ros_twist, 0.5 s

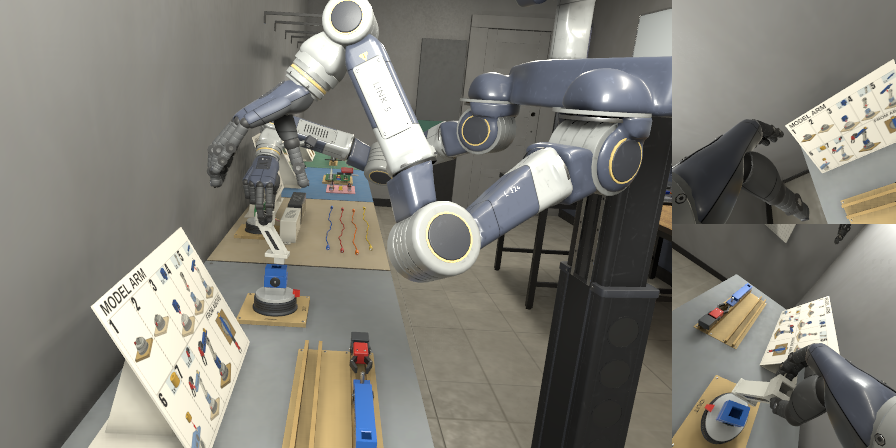R 558 -318 1065, -2 0 -100, 22 98 0, 26, tips 15 25 124, 24 66 125, 6 66 125, -10 42 56, -22 42 51. L 560 194 1244, 0 0 -100, -100 0 0, 96, tips 15 12 123, 21 -106 124, 4 -106 125, -13 -107 122, -28 -104 102. Base. Camera 536 949 1378, -11 -96 -25, -99 10 5

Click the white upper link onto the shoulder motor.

right_twist: {linear: {x: 0.015, y: -0.057, z: -0.026}, angular: {x: 0.00, y: 0.00, z: 0.25}}
right_gripper: {position: 0.011}
right_thumb: {thumb_x: 0.000, thumb_y: 0.000, thumb_z: 0.000}
right_index: {index_x: 0.000, index_y: 0.000, index_z: 0.000}
right_middle: {middle_x: 0.000, middle_y: 0.000, middle_z: 0.000}
right_ring: {ring_x: 0.000, ring_y: 0.000, ring_z: 0.000}
right_little: {little_x: 0.000, little_y: 0.000, little_z: 0.000}
left_twist: {linear: {x: 0.000, y: -0.001, z: 0.000}, angular: {x: 0.00, y: 0.00, z: 0.00}}
left_gripper: {position: 0.096}
left_thumb: {thumb_x: 0.000, thumb_y: 0.000, thumb_z: 0.000}
left_index: {index_x: 0.000, index_y: 0.000, index_z: 0.000}
left_middle: {middle_x: 0.000, middle_y: 0.000, middle_z: 0.000}
left_ring: {ring_x: 0.000, ring_y: 0.000, ring_z: 0.000}
left_little: {little_x: 0.000, little_y: 0.000, little_z: 0.000}
cmd_vel: {linear: {x: 0.000, y: 0.000}, angular: {z: 0.000}}
